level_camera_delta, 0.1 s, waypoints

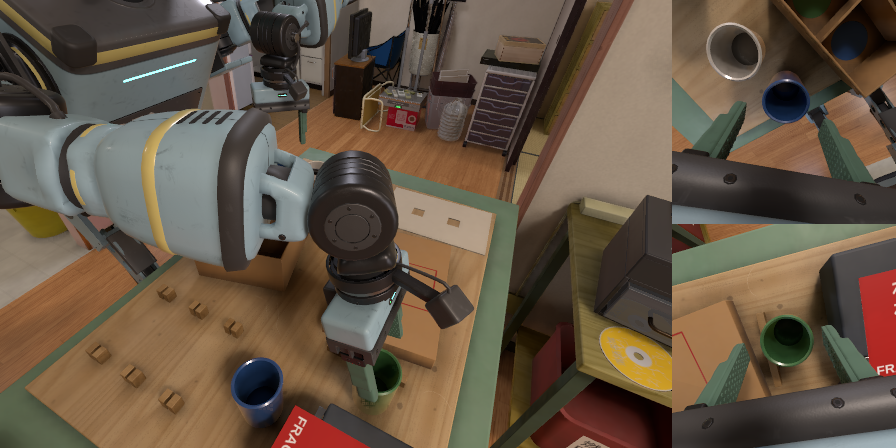R 67 364 199, 22 97 -11, -45 0 -89, 74. L -104 339 693, 0 100 0, -95 1 -32, 74. Base. Camera 477, 2 64 77, 100 -4 0

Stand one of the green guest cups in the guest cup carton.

R500532500499500499500 L500500499 B500500500
